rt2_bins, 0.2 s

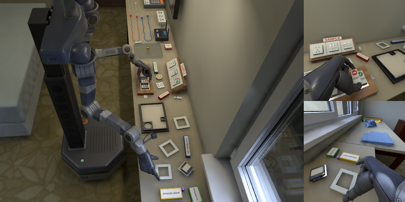R 418 -554 60, 57 -2 -82, -4 -100 -1, 72, tips 15 -12 123, 15 106 124, 6 44 74, -10 40 66, -22 39 59. L 408 79 74, 0 -58 -82, -100 0 0, 29, tips 15 -17 124, 15 -77 125, 6 -45 63, -10 -43 56, -22 -42 51. Base. Camera 252 -1131 1327, 11 63 -77, 99 -11 6

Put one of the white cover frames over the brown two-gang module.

0 130 128 126 128 128 128 64 128 128 128 128 128 128 128 128 128 128 128 128 128 128 128 128 129 126 129 128 128 220 128 128 128 128 128 128 128 128 128 128 128 128 128 128 128 128 128 128
